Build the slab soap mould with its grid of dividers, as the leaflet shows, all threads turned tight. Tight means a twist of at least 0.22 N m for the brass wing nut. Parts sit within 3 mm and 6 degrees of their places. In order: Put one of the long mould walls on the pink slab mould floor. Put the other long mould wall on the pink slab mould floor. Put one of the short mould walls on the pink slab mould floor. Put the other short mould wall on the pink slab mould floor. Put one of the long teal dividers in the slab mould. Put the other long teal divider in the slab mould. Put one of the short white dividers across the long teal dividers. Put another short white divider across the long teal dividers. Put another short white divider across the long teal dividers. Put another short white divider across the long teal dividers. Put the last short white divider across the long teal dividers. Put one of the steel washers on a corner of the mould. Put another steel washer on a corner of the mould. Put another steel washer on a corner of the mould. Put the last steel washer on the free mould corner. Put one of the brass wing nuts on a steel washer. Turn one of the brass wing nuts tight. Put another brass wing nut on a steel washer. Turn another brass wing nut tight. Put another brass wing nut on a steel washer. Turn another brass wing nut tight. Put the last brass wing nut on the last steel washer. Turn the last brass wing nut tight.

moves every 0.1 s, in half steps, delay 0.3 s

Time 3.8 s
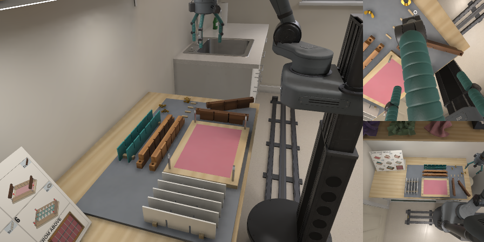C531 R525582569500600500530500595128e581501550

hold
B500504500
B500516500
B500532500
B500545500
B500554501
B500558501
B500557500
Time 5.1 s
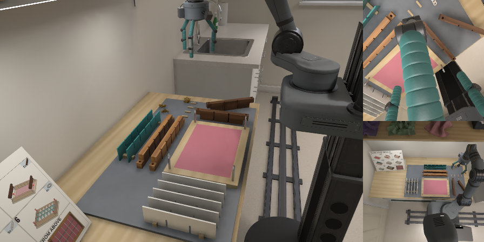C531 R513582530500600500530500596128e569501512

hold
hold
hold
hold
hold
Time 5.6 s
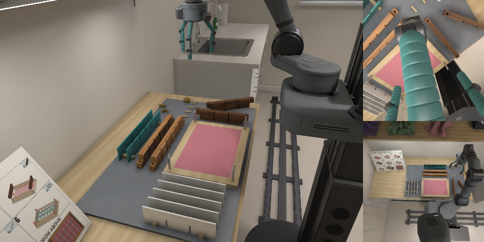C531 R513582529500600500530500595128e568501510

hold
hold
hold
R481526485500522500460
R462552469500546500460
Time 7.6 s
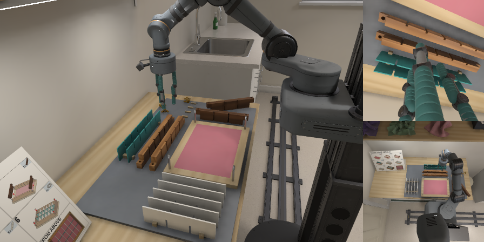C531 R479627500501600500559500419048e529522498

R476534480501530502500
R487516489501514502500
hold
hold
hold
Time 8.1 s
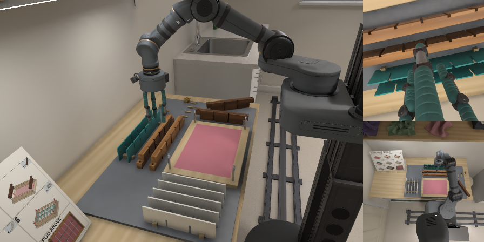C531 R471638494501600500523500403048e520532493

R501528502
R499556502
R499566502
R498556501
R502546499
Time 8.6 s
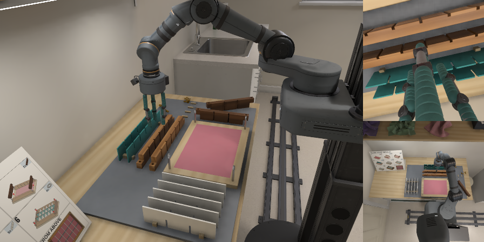C531 R471644494500600500523500403048e518535493

R502536499501500502476
R500520500
hold
hold
hold
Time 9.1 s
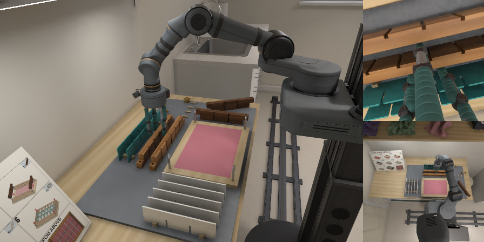C531 R471655494500600500523500403042e515542493

hold
hold
hold
R500494500
R500466500
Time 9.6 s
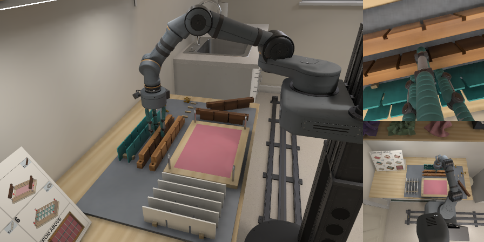C531 R471655494500600500523500403033e515542493

R500434500
R500410500
R504404499499498498500
R524414491499484498500
R550432479499466498500
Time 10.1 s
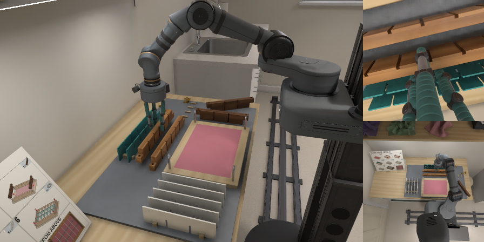C531 R471643494499600500523501403033e518534493

R577460470500440500500
R591486463499420498500e564458492
R590500464499412498500
R582500468497410497500
R577500472497410497500
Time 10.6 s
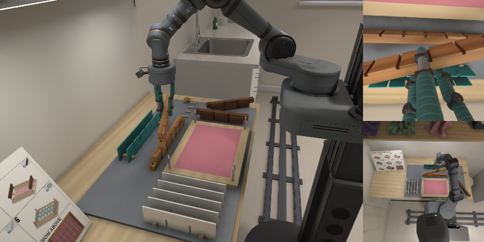C531 R485629488499600501561501421033e533519491

R573500471499410498500
R571500471499410498500
R571498471499410498500
R570498474499410498500
R568498474499410498500
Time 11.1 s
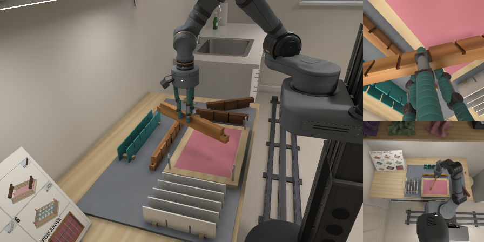C531 R506629480499600501600501494033e546511488

R570498474499410496500
R571500473499410496500
R573500471499410498500
R575498470499410498500
R581498469501412498500e554494487
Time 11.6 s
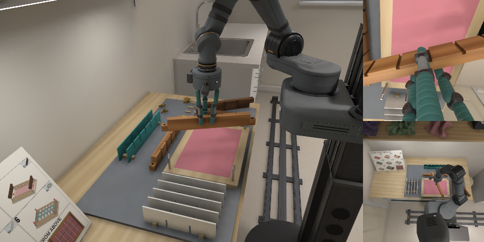C531 R525629473499600500570500572033e556506485

R584498468501414498500e566502490
R587498469499426498500e559498489
R579500471497440497500e549496490
R552510479499462496500e525504487
R525518487499482498500e501510483
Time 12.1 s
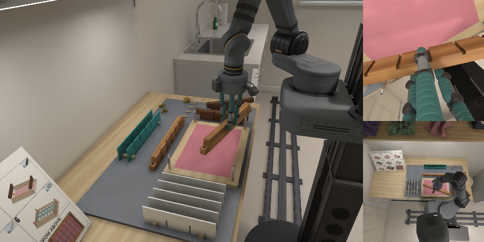C531 R547629465499600501496499600033e571503481

R509514495499494498500e493508490
Re495504497
hold
hold
R499504498
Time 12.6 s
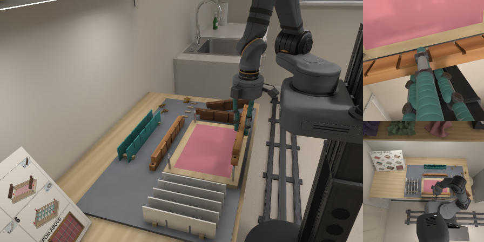C531 R555632462500600500478500597033e574504478

R499510496
R499516498
R500518500
hold
R500502500
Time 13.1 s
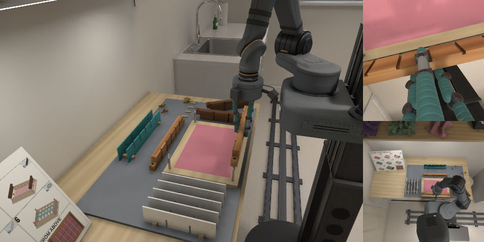C531 R554634461500600500478500597033e572506477

hold
hold
R500518500
R502538499
R502548499
R502548499e482540480
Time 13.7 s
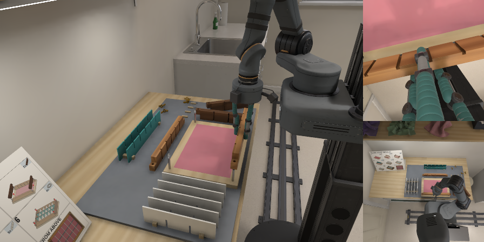C531 R554636461500600500478500597033e570508475

R502540499e490538486
R502530499e493530491
R502520499
R502516499500500500515
hold
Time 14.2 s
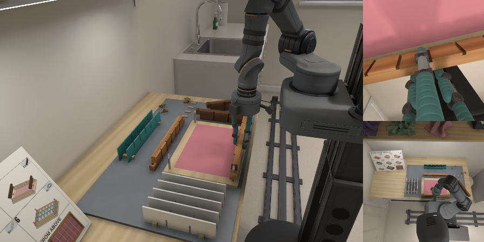C531 R554648462500600500478500597033e565517470

R502502499
hold
R500496500
R500478500
R500458500
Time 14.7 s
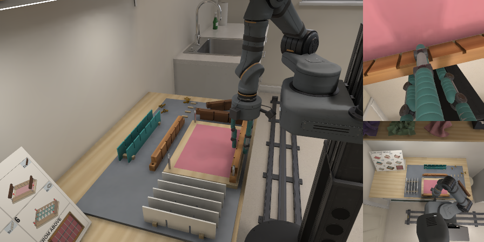C531 R555651461500600500478500598048e565519469

R500444500
R495442504
R464454512
R430472524
R404488534
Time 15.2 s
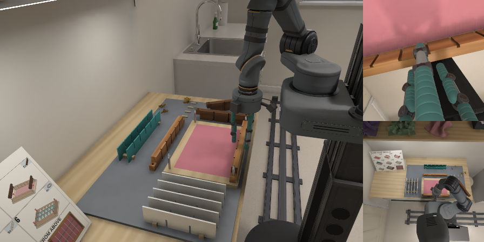C531 R555641461499600500478500597048e571510474

R393500539
R389506540
R389506540
R387504541
R389504542
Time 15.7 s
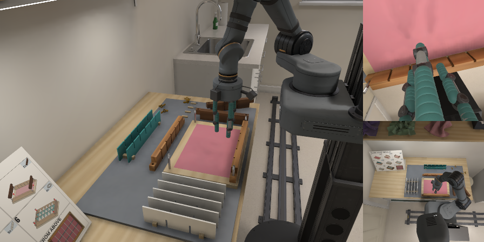C531 R533636469501600499478501597048e558512483

R389506542
R391506540e439542519
R402504534
R417504530
R438504522
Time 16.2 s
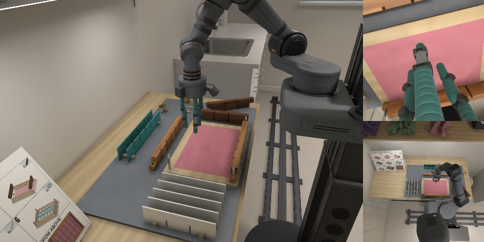C531 R503637480501600499478501597048e540521489

R456502515
R477500509
hold
hold
R500500500500500500500
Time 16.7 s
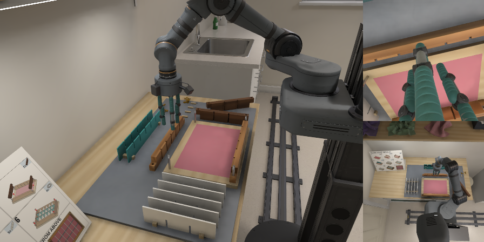C531 R485638486500600500478500597048e531527491

hold
hold
R500528500
R498556501
R498564501
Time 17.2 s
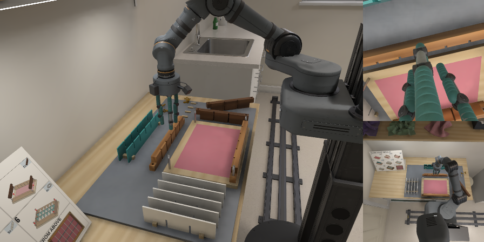C531 R485638486500600500478500597048e531527491

R498554501
R500544500
R500534500
R500520500
R500508500
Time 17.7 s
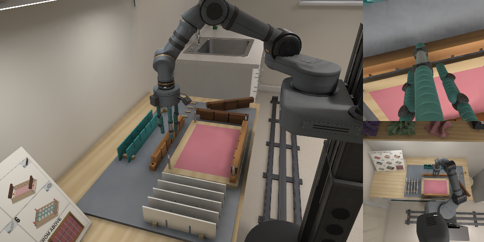C531 R485652486501600500478500597048e525536491

hold
R502498499500500500476
hold
R500500500
hold
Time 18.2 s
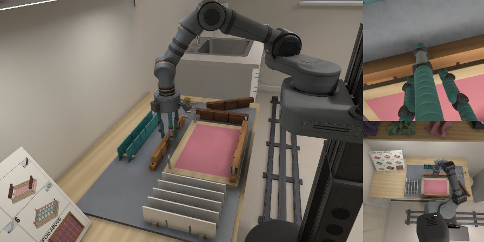C531 R485655486500600500478500597048e525538491

hold
hold
hold
hold
R500494500
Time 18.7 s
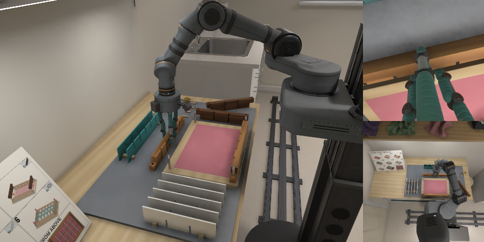C531 R485655486500600500478500597034e525538491

R500468500
R498436501
R500414500
R506406498
R523414491
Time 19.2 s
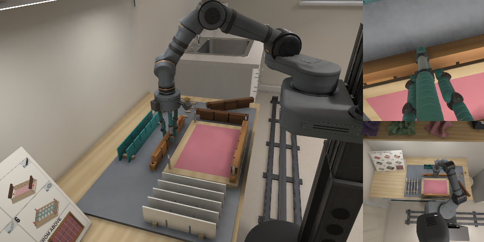C531 R485651486500600500478500597033e527533491

R543432484e553452497
R562460478
R569486478
R551508483
R526520490
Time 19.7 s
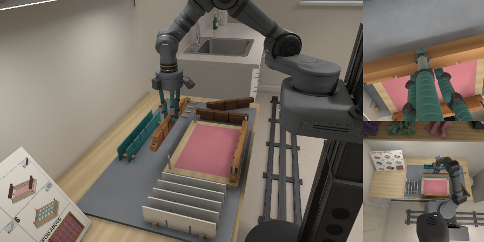C531 R491630484500600500478500597033e540519490

R509516495
hold
R502498499
hold
hold
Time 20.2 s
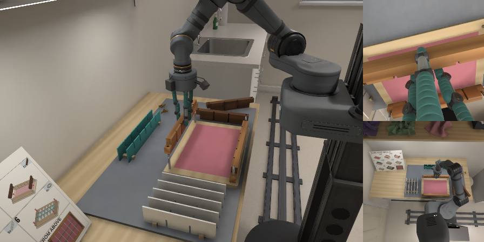C531 R501632481500600500478500597033e543517489

R500502500
R501508502
R501514502
R500518500
hold
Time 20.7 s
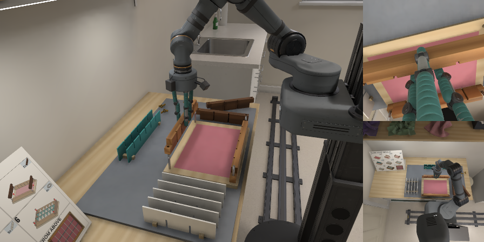C531 R501633481500600500478500597033e543518489

R500502500
hold
hold
R498518501
R498538501
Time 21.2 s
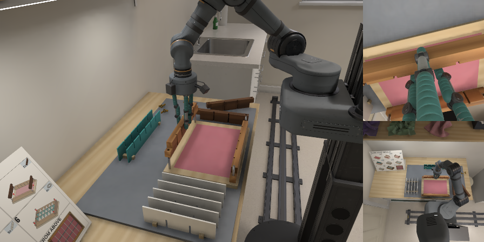C531 R501636481500600500478500597033e541519489

R498548501
R500548500
R500540500501500502500
R500530500
R500520500
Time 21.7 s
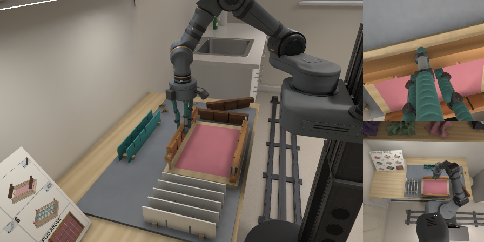C531 R500644481501600500478500597033e537525489

R500514500500500500515
R500506500
hold
hold
R500496500
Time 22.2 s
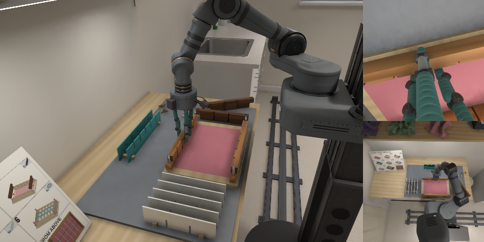C531 R500651481500600500478500597038e535529488

R500478500
R500458500
R502444499
R505442505500502500500
R524454526500516500500
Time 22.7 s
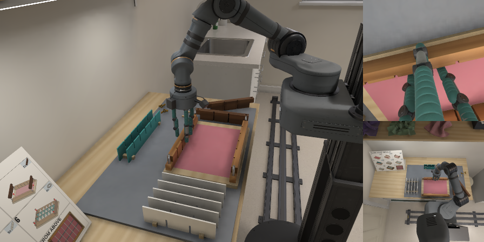C531 R500648481500600500478500597048e537526488

R544472552500534500500
R560488570500554500500
R569498580499570498500e552488552
R571504580499578498500
R569506576500582500500
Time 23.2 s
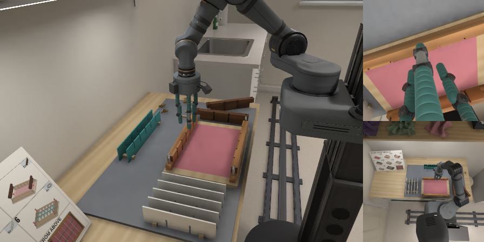C531 R505636487499600500490500599048e544518493

R565504573500584500500
R563504574499584498500
R566504577501582498500
R568504576502576499500
R561502568500562500500
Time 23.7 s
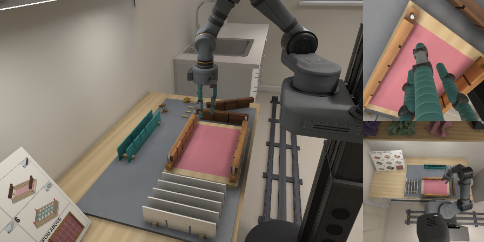C531 R525637510499600500565501576048e560514508

R550502559500546500500
R535502544502530499500
R525502530501518498500
R515502515
R504502505500502500500
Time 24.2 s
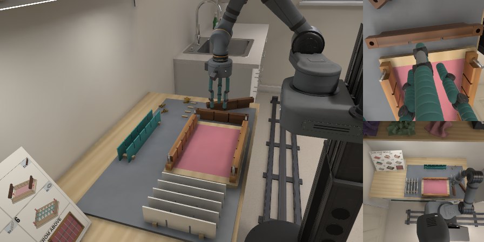C531 R540638527499600500595501531048e569513518

R500500500
hold
R499504498
R498528501
R498554501
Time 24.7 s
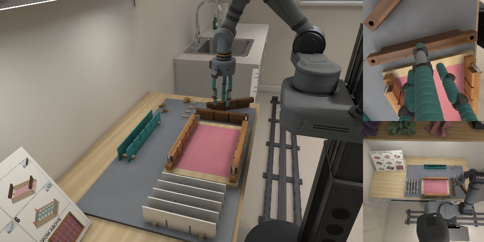C531 R543638531500600500598500522048e571513520

R499562502e470544513
R500554500e478542510
R500544500
R500534500
R500522500
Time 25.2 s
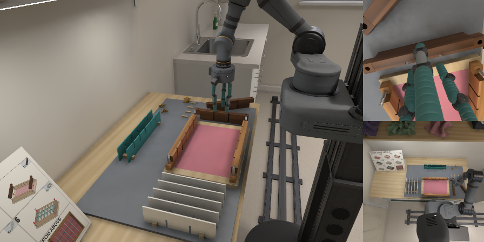C531 R543649531500600500597500522048e565522523

R498506501
hold
R502498499500500500476
hold
hold
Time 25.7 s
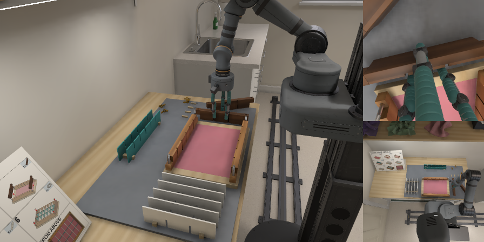C531 R543655531500600500597500522048e562526524

hold
hold
hold
hold
hold
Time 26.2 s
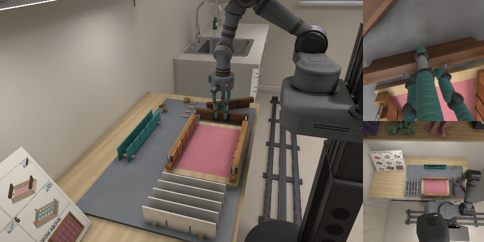C531 R543655531500600500597500522034e562526524

R500496500
R500468500
R500434500
R499410498
R500404494
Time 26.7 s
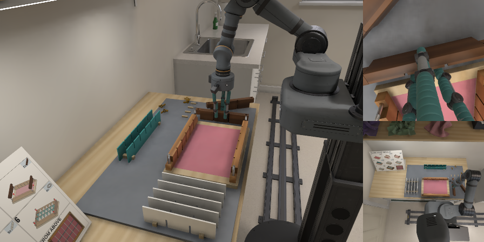C531 R543654531500600500597500522033e564523523

R494418473
R487436448
R481464426
R482490422e490494457
R486512444e482508472
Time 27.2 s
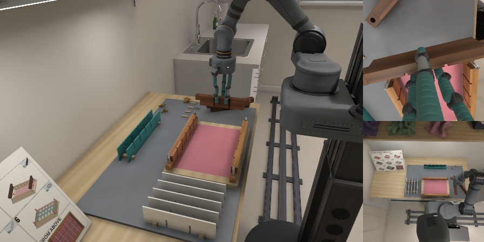C531 R542632527499600500597501522033e574508515

R492520471e484510488
R497514488e489508497
hold
hold
R500516500
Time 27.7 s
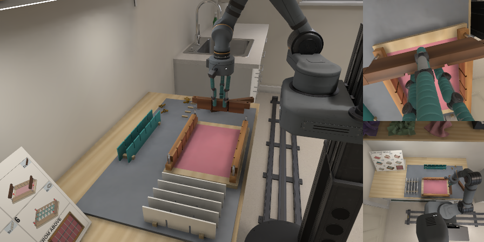C531 R539632513500600500597500522033e571508508

R501534502
R501540502
R501532502
R500526500
R500524500
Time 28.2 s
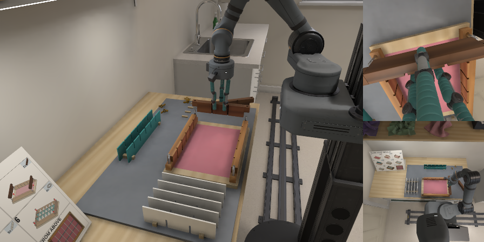C531 R538637513500600500597500522033e567512509

R501524502
R501524502
R500516500
R500506500502500499500
hold
